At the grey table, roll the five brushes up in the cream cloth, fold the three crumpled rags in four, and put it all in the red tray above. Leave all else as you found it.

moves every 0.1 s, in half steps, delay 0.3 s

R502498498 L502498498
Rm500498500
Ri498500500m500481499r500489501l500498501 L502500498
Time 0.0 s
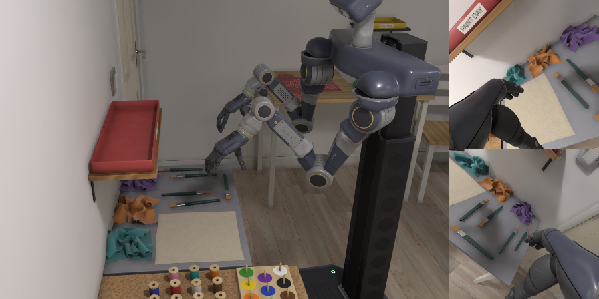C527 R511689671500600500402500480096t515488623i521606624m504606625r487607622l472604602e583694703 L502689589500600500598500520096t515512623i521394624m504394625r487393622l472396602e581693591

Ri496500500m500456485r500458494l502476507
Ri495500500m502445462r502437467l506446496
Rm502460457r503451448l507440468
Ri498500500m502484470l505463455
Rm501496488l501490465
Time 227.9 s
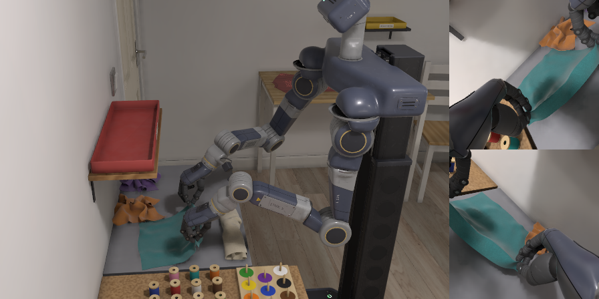C527 R473718585491600497405491470000t516542623i523555625m507553624r490543556l478542551e544693657 L479718535490600501599510488000t516456621i523443625m505446623r490457556l478458551e579704528

R516458502500500504500 L514458500500500502500
R516458502 L516458502500500502500t502488495
R516458500 L516458502
R516460502 L516460500
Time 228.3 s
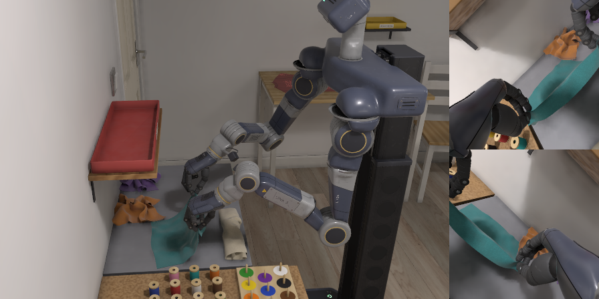C527 R476708585487599496405487470000t516542623i523555625m507553624r490543556l478542551e544692658 L482708535486599502598514488000t516456621i523443625m505446623r490457556l478458551e579704528

R516460502 L516460500
R516460502 L516460502
R516462502e476486502 L514462502
R516464502e476484502 L514464500
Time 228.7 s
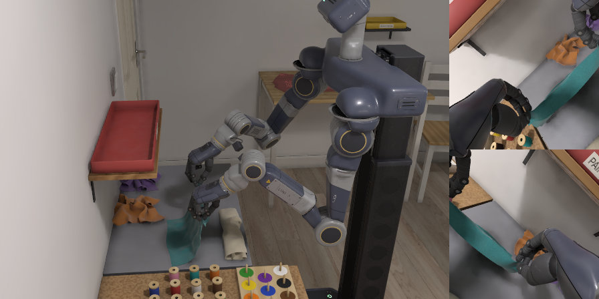C527 R479699586487599496405486471000t516542623i523555625m507553624r490543556l478542551e541690658 L485699535485599502598515488000t516456621i523443625m505446623r490457556l478458551e576703528

R514466502e478486500 L512468500
R514470500e480488498 L512472500
R512474500 L512474502
R512476500 L512476502
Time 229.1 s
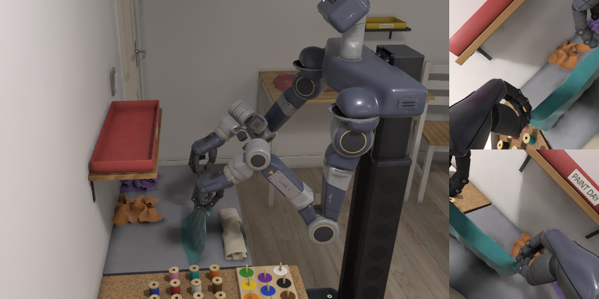C527 R482691586487599496405486471000t516542623i523555625m507553624r490543556l478542551e536687658 L488691535485599502598515488000t516456621i523443625m505446623r490457556l478458551e571703529

R510478500 L510476500
R510478500 L510476500
R512476500 L510476500
R510478502 L510478500
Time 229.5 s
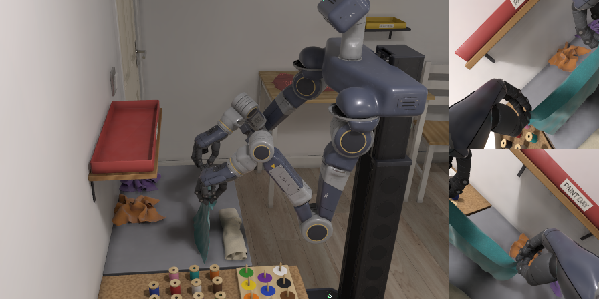C527 R485685587487599496405486471000t516542623i523555625m507553624r490543556l478542551e531685657 L490685536486599502598514488000t516456621i523443625m505446623r490457556l478458551e565702530

R508486500 L508486500
hold
R502498500
hold
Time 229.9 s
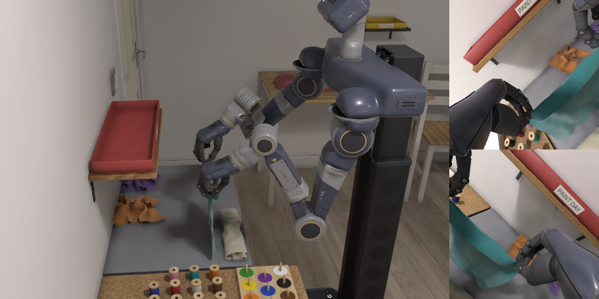C527 R486681587487599496405486471000t516542623i523555625m507553624r490543556l478542551e529683657 L492681536486599502598515488000t516456621i523443625m505446623r490457556l478458551e562701530

hold
hold
hold
L500498502
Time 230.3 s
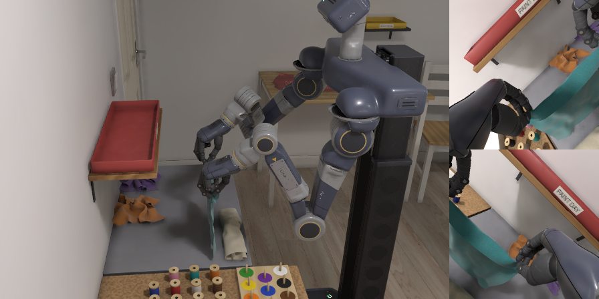C527 R486681587487599496405487470000t516542623i523555625m507553624r490543556l478542551e528683656 L492681536486599502598514488000t516456621i523443625m505446623r490457556l478458551e561701530

hold
hold
hold
hold
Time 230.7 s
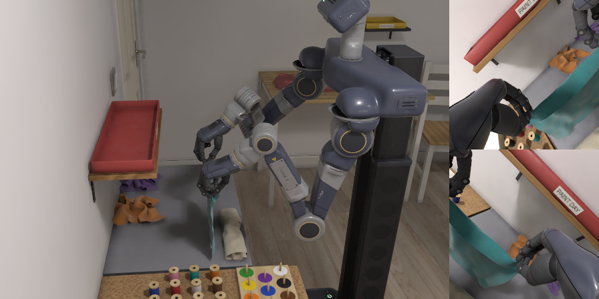C527 R486681587487599496405487470000t516542623i523555625m507553624r490543556l478542551e528683656 L492681536486599502598514488000t516456621i523443625m505446623r490457556l478458551e561700530

hold
hold
hold
hold
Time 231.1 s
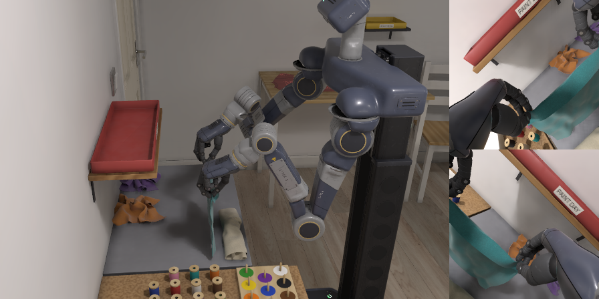C527 R486681587487599496405487470000t516542623i523555625m507553624r490543556l478542551e528683656 L492681536486599502598514488000t516456621i523443625m505446623r490457556l478458551e561700530

hold
hold
hold
hold
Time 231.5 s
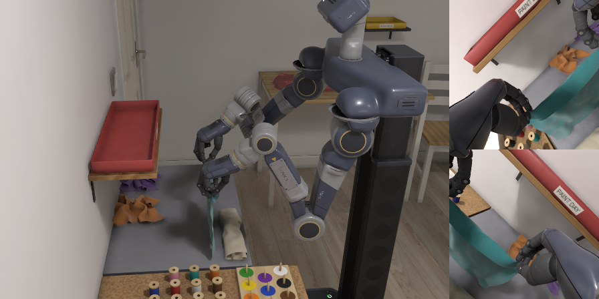C527 R486681587487599496405487470000t516542623i523555625m507553624r490543556l478542551e528683656 L492681536486599502598514488000t516456621i523443625m505446623r490457556l478458551e561700530

R492504498 L492502498
R482508498 L484506498
R478510498 L480508498
R480510498 L478508498
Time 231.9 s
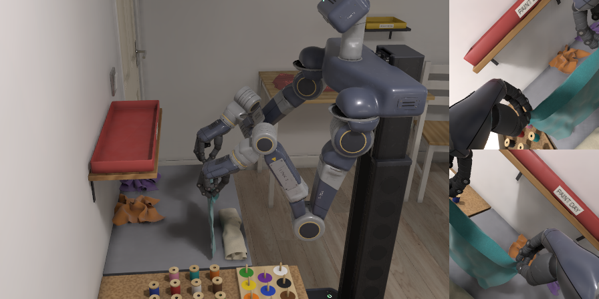C527 R486681587487599496405487470000t516542623i523555625m507553624r490543556l478542551e528683656 L491681536486599502598514488000t516456621i523443625m505446623r490457556l478458551e561700530

R480508498 L480508498
R480508498498500502500 L480508498
R480510498e500498506 L480510498
R480514498 L480512498
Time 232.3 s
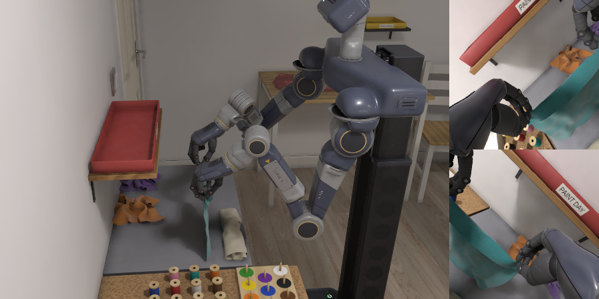C527 R480684586487599496405487470000t516542623i523555625m507553624r490543556l478542551e529683657 L486683536486599502598514488000t516456621i523443625m505446623r490457556l478458551e560700530

R478516498 L478514496
R476518498 L476518496
R476520498 L476522498
R476524498 L476524498
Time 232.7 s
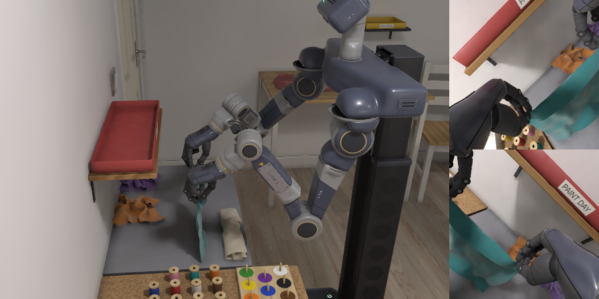C527 R475687586487599496405486470000t516542623i523555625m507553624r490543556l478542551e529683657 L481686535486599502598514488000t516456621i523443625m505446623r490457556l478458551e559700530

R476524498 L476522498
R476524498 L476522498
R476522498500500500500 L476524498
R478522496 L478524496
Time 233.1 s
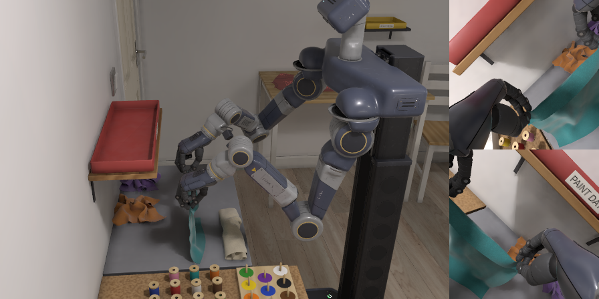C527 R469692585487599496405486471000t516542623i523555625m507553624r490543556l478542551e530684657 L475691535486599502598514488000t516456621i523443625m505446623r490457556l478458551e559700530

R478524498500500498500 L478524496500500500500
R480524498502500498500 L480524498500500498500
R480522498502500498500 L480522498500500496500
R482524498500500496500 L480522498498500496500
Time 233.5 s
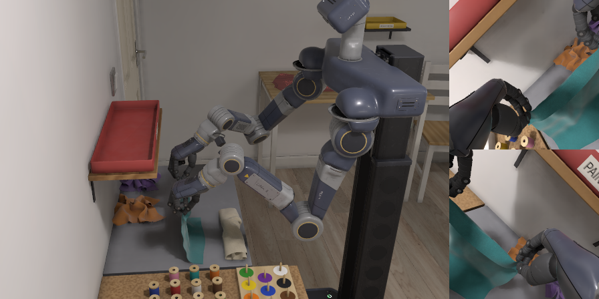C527 R464697585488599496405487470000t516542623i523555625m507553624r490543556l478542551e530684656 L469697534486599502598514488000t516456621i523443625m505446623r490457556l478458551e559700530

R482524498500500496500e490492498 L480524500498500496500
R482524498502500496500 L482524500500500496500
R482522498 L484524498
R484522498500500498500 L484522498500500498500
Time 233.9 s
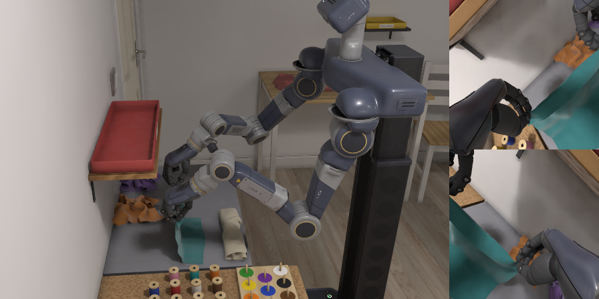C527 R460702584491600497405490470000t516542623i523555625m507553624r490543556l478542551e529684655 L465701534489599501599511488000t516456621i523443625m505446623r490457556l478458551e558700530

R486522498500500498500 L486522498
R488522498 L488520498
R490520500 L490522500
R492518500 L490518500
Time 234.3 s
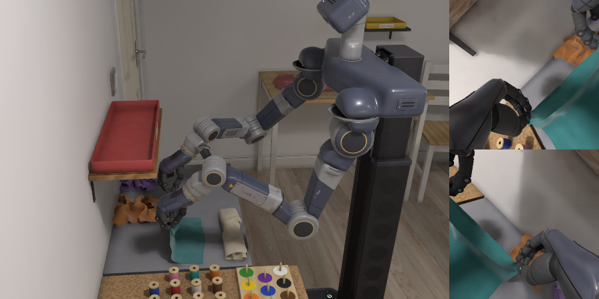C527 R456708584493600498405493470000t516542623i523555625m507553624r490543556l478542551e528683655 L461707533492600501599508488000t516456621i523443625m505446623r490457556l478458551e556699530

R496512500 L496510500
hold
hold
hold
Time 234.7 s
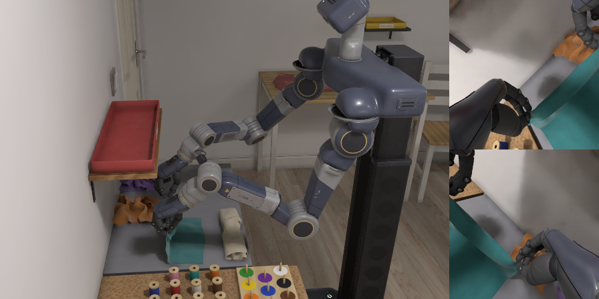C527 R453712584493600498405493470000t516542623i523555625m507553624r490543556l478542551e528684654 L458711533492600501599508488000t516456621i523443625m505446623r490457556l478458551e556699530

hold
R510504500 L508504500
R520508498 L516510500
R524510498 L520510500
R522510500 L520510500500500498500
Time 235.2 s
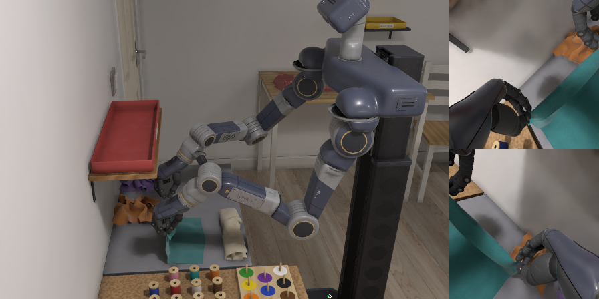C527 R453713584493600498405493470000t516542623i523555625m507553624r490543556l478542551e528684654 L458711533492600501599508488000t516456621i523443625m505446623r490457556l478458551e556699530

R522512500 L518512500
R522512500500500498500 L518514500
R520514500502500496500 L520514500500500498500
R520516500e506502502 L520516500
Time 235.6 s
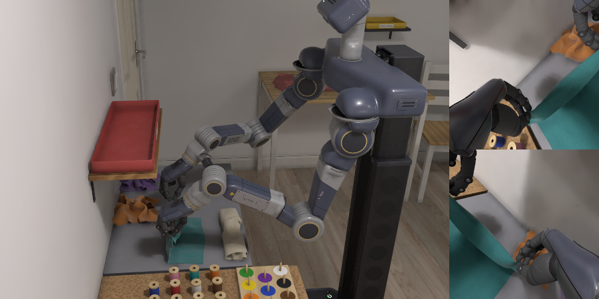C527 R458715583493600498405493470000t516542623i523555625m507553624r490543556l478542551e532687654 L463715533493600501599507488000t516456621i523443625m505446623r490457556l478458551e561701529

R522518498502500496500 L518518500498500496500
R520518500 L518518500498500496500
R520518498502500496500 L518520500500500494500
R520518500502500494500 L518518500
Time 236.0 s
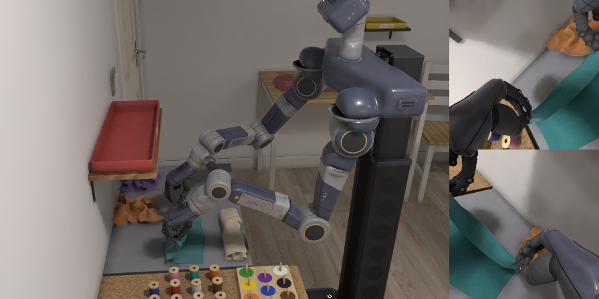C527 R462719583495600499405495470000t516542623i523555625m507553624r490543556l478542551e534688654 L466718533494600501599506488000t516456621i523443625m505446623r490457556l478458551e564702529

R518518500 L516518500500500496500
R516518500500500496500 L516518500500500496500
R514516498 L512518500
R512516500 L510516500
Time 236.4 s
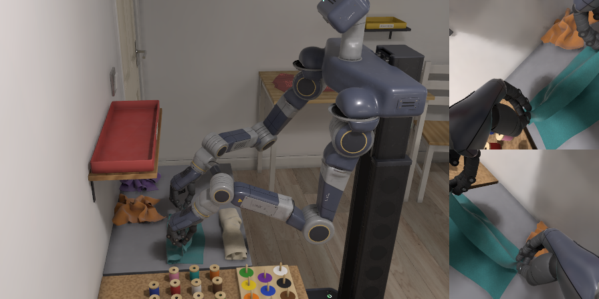C527 R467723583499600500405499470000t516542623i523555625m507553624r490543556l478542551e538690654 L470723533498600501599502488000t516456621i523443625m505446623r490457556l478458551e568702529

R510514500 L510516500
R510514500 L508514500
R508514500 L508516500
R508516500 L508516500
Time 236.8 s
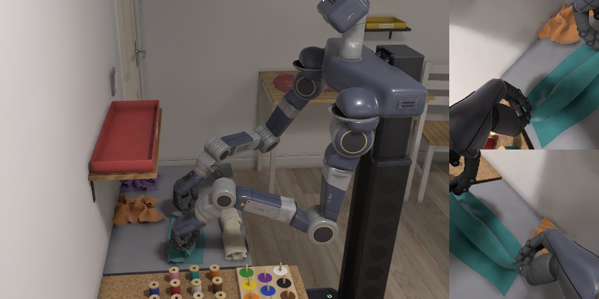C527 R469727583500600500405500470000t516542623i523555625m507553624r490543556l478542551e540692653 L472726533499600501599501488000t516456621i523443625m505446623r490457556l478458551e570703528

R508516498 L506516500
R508514498 L506514500
hold
hold
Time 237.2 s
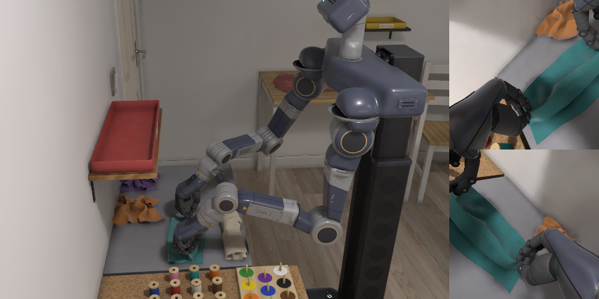C527 R470730583500600500405500470000t516542623i523555625m507553624r490543556l478542551e542693653 L474730533499600501599501488000t516456621i523443625m505446623r490457556l478458551e573703528

hold
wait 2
R504504502500500502500 L504504498
R504508502500500504500 L504506498500500504500
R506508502498500504500 L504508498
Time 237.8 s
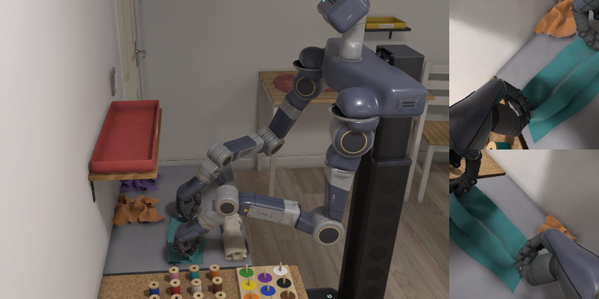C527 R471732583500600500405500470000t516542623i523555625m507553624r490543556l478542551e544694653 L474731533499600501599501488000t516456621i523443625m505446623r490457556l478458551e574703528

R504508502498500504500 L504508500500500504500
R504508500 L504508500
R502506502e498498504 L504506502500500502500
R502504502 L504504500
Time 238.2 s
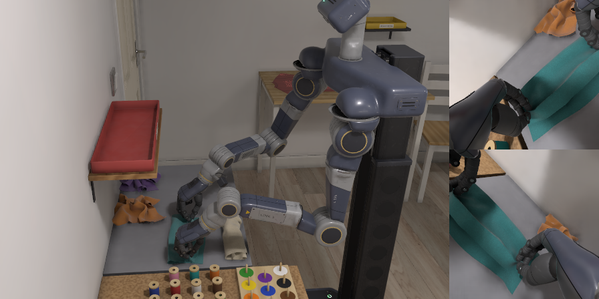C527 R471733583498600499405497470000t516542623i523555625m507553624r490543556l478542551e546695653 L474733533497600501599503488000t516456621i523443625m505446623r490457556l478458551e576704528

R502504502 L502504500
R504504500t501511496i499493497m499494498r500499502l500499501 L502502500
R506502502t500501500i500499499m499500500r500499503l501499502 L504500500
R506502502t499495502i500503500m499504501r500498508l501498507 L506500500t501493498i499507498m500503499r500501502l500501501
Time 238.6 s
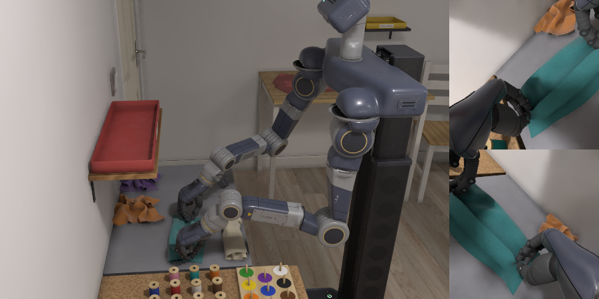C527 R472734583497600499405497470000t516542623i523555625m507553624r490543556l478542551e547695653 L475734533496600501599504488000t516456621i523443625m505446623r490457556l478458551e577704528

R506502502t499492502i500505501m500506501r500498507l500498505 L506500500t500503501i500501500m501497501r500501503l501501503
Rt499491502i500506501m500506501 L506500500t499509503i500497501m501494502r500502508l501503506
R506500502t499490501i500504500m500506500r500499503l500500502 L506500500t499512503i500494501m501492502r500501505l501502507
R506502502t499490501m500506501r500500502 L506498500i500494501
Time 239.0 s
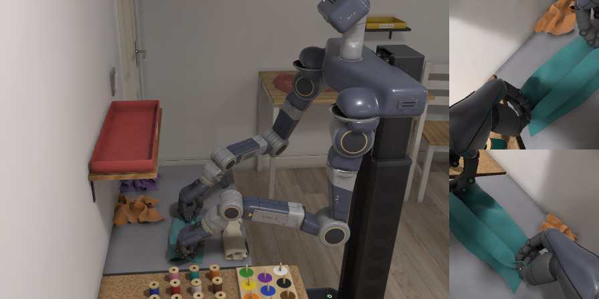C527 R472735583497600499405497470003t516539624i524557625m506557625r490541563l479540557e548696653 L475734533496600501599504488000t516457622i523443625m506445623r490458558l478459552e578704528

R506502502t500491500i500502500m500504500l501500502 L506498500i501495500r500500502
R506502502t500491500i500502500 Lt500504500i500496500m500497500
R506502502t500491500i500504500m500503500 L504500500r500500502
R506502500t500492501m500502500 L506500500t500505500i500497500m500497500r500500502
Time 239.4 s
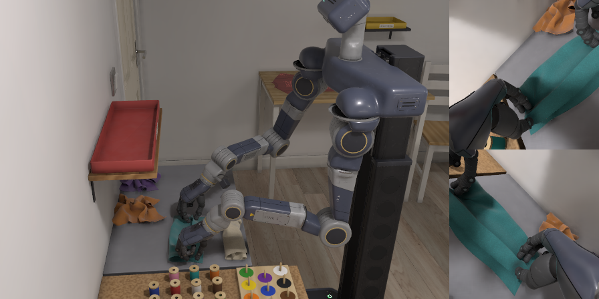C527 R473735584497600499405497470015t515532624i524561625m506563625r490540566l478539559e549696653 L476734533496600501599504488015t515468625i523438626m507438625r490459563l479461559e579704528

R506500500t500492501i500504500m500504500 Lt500505500m500497500
R508500500 L506500500t500507500i500497500m500497500r500501501
R506502500t500493500i500503500m500503500 L506500498t501506500i500497500m500497500
R506502502 L506498498t501507500i500496500m500497500
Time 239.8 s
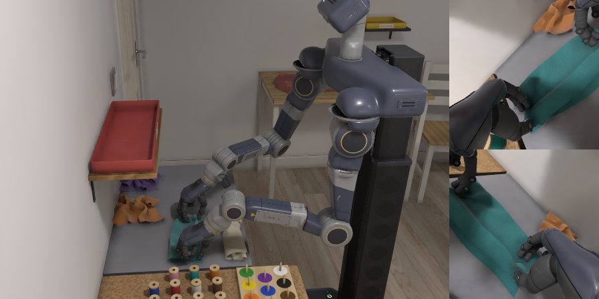C527 R474735584497600499405497470026t515524624i524566625m506566625r490540566l479539559e550696653 L477734533496600501599504488023t515472624i524434625m507434625r490459566l479461559e580704527

R506502502t501494500i500503500m500503500 Lt500507500i500496500m500496500
R506502502t500496501 L506500500
Rt500497501i500502500 Li500498500m500498500
R504502500t500502500i500498500m500498500
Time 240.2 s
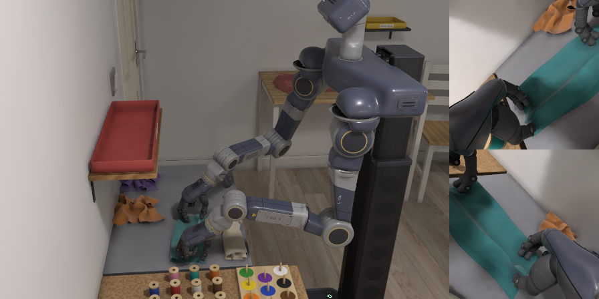C527 R475735584497600499405497470034t515520624i524569625m506569625r490540566l479539559e551697653 L478734532496600501599504488035t515480624i524430626m507430625r490460566l479461559e581704527

R504502500t500508499i499495499m500495499r500500498l500500499
Rt501513498i499493499m500493499r500500497l500500497 Lt500500499
Rt501511498m500495499r500500497l501500497
R500500500500500502500t500504500m500498500r500500498 Lt500499500m500499500
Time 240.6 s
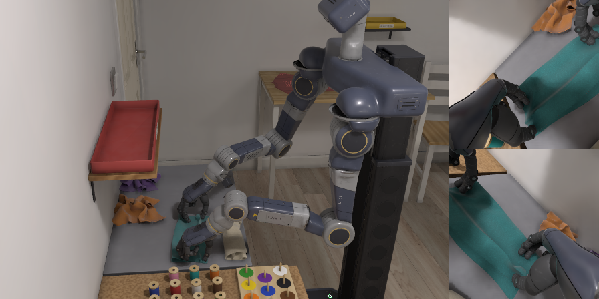C527 R475735585497600499405497470032t515522624i524568625m506569625r490540566l479539559e551697653 L479734532496600501599504488039t515482624i524428626m507428625r490460566l479461559e581704527

R502494500t500499500i500501500m500501500 L502494500t500501501
R502486500t499496501i501503501m500503501r500500501l500500501 L502486500t500497500i500503499m500503499
R502480502500498500500t499492501i501508501m500507501r500500502l500500503 L502478500500502500500t500498501i500499500m500499500
R502478504500492500500t499495501i501505501m500504501 L504476498500504500500t500499500i500498500m500498500
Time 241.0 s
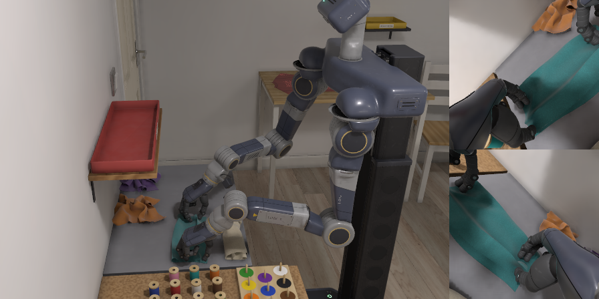C527 R475735585497600499405497470018t516531623i523563624m506564624r490540563l479539556e552697653 L479734532496600501599504488039t515481624i524428626m507428625r490460566l479461559e581704527

R504476510500484502500t500493501i500506500m500506500r500500502l500500502 L506474498500510502500i500497500
R504474516498478502500t500498501i500502500m500502500 L508472498500516502500t500501500i500498500m500498500
R506472520498470502500t500496500i500504500m500504500e498484538 L510468496502522504500t500501500
R506472522498464502500t500499500i500501500m500501500e494476548 L512466494502524504500t500502500i500498500m500498500
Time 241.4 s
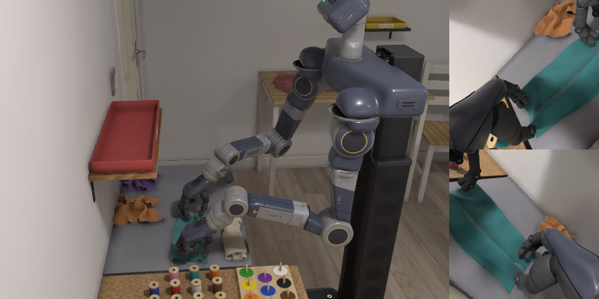C527 R475731585497600499406497466031t515524624i524570625m506570625r490540565l479539559e551697654 L479730532496600501599504486038t515480624i524427625m507427625r490460566l479461559e580704527

R506470524498464504500t500496500i500503500m500503500e492474550 L512464494500526504500
R506470524498464504500t500498500i500501500m500501500e490470548 L512466494500526502500
R506470524498462502500t500497500i500503500m500503500 L512466494502526502500t500502500i500499500m500499500
R506470522498462502500 L512466494502526502500t500501500i500499500
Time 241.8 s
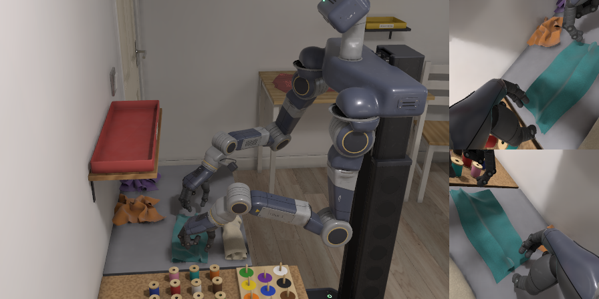C527 R476724590495600496419493442039t515520624i524574625m506574625r490540566l479539559e551692664 L481722531493600502594508467042t515482624i524425625m507424625r490460566l479461559e578704527

R506480516498474502500 L510476496500518502500
R504492506498490500500 L506490496500508502500
hold
hold
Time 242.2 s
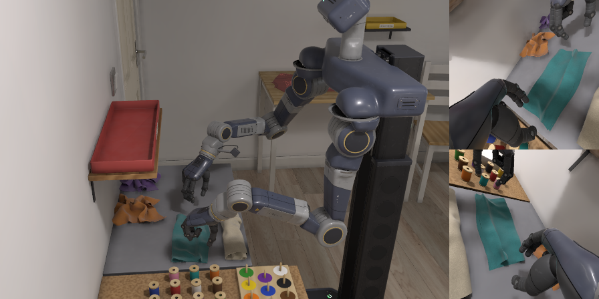C527 R477718595494600493436491424044t515517624i524576625m506576625r490540566l479539559e549686673 L483716530492600504587509451044t515483624i524424625m507423625r490460566l479461559e574703527

L500500500
hold
R500502498500504500500t500499500i500501500m500501500
R498506494502516498500
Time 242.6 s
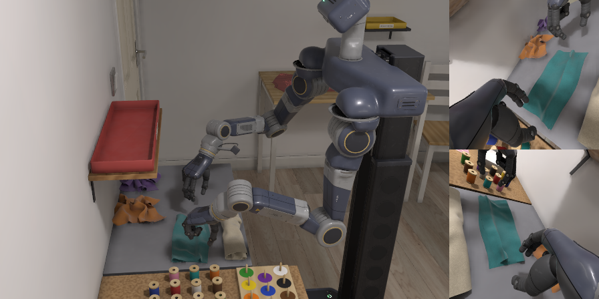C527 R477718595494600493436491423044t515517624i524576625m506577625r490540566l479539559e549685673 L483716530491600504586510450044t515483624i524423625m507423625r490460566l479461559e574703527

R496512488502526498500t500498500i500502500m500502500
R494514484502530498500m500501500
R494514486502532498500t500498500m500501500
R494514486502532498500i500501500m500501500
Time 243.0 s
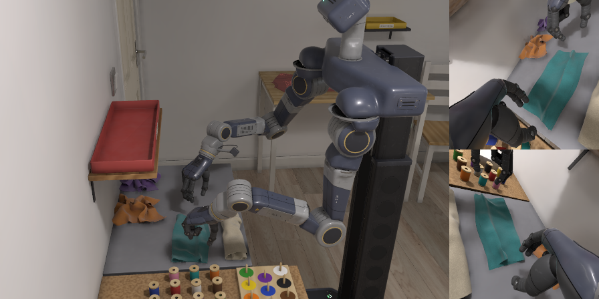C527 R477719594495600494430492429046t515517624i524577625m506577625r490540566l479539559e549686672 L483716530491600504586510450044t515483624i524423625m507423625r490460566l479461559e574703527

R494514486502530498500i500501500
R494514486502530498500i500501500m500501500
R494514486502532498500t501498500i500502500m500502500
R494512484502532498500
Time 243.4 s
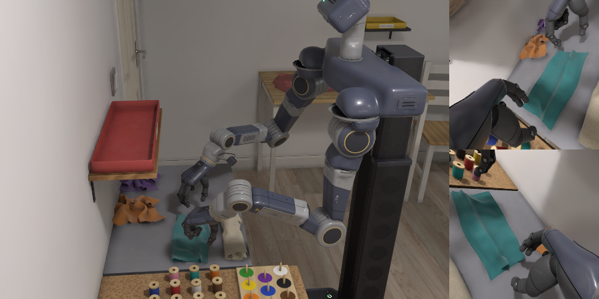C527 R475723591496600496415495447049t514515624i524579625m506579625r490540566l479539559e550691665 L483716530491600504586510450044t515483624i524423625m507423625r490460566l479461559e574703527

R494514486502530500500
R494514488502526500500t500499500i500501500m500501500
R496514490500522498500e482500484
R498514492500516500500 L502498500
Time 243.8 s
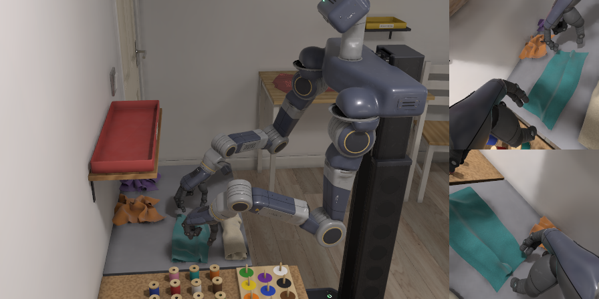C527 R473727587497600499404497471053t515513624i524581625m506581625r490540566l479539559e548695655 L483716530491600504586510450044t515483624i524423625m507423625r490460566l479461559e574703527

R498514496502508500500
R500512496
R500514498500500500500
R500514498
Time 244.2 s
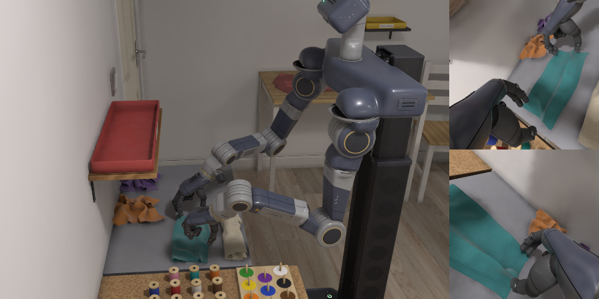C527 R472730586498600500401498483054t515513624i524581625m506581625r490540566l479539559e545695652 L483715530491600504586510450044t515483624i524423625m507423625r490460566l479461559e574704527

R502512500
R502510500
R502510500
R502508500
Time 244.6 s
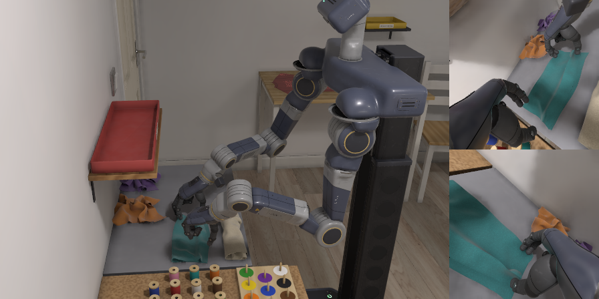C527 R472733585498600500401498483054t515513624i524581625m506581625r490540566l479539559e546696652 L483715530491600504586510450044t515483624i524423625m507423625r490460566l479461559e574704527

R502506500
hold
R500504500
hold
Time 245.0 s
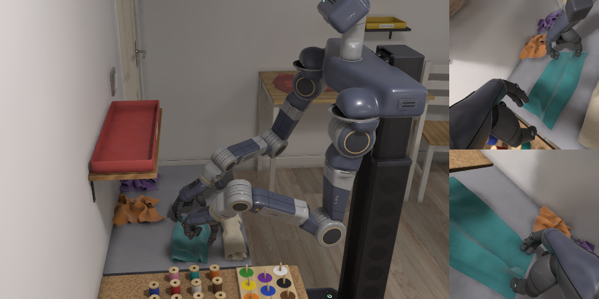C527 R472735585498600500401498483054t515513624i524581625m506581625r490540566l479539559e547696652 L483715530491600504586510450044t515483624i524423625m507423625r490460566l479461559e574704527

hold
R504504502t500498500i500502500m500502500
R506504502t500496500i500504500m500504500
Rt500495500i500505500
R506504502t500493500i500506500m500504500
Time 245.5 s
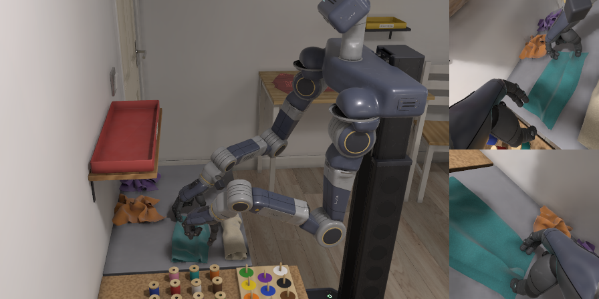C527 R472735585498600500401498483054t515512624i524581625m506581625r490540566l479539559e547696652 L483715530491600504586510450044t515483624i524423625m507423625r490460566l479461559e574704527

R508504502t500492500m500504500
Rt500491500i500505500m499505500
R506504500t500491500
R508504500t500490500i500505500m500505501
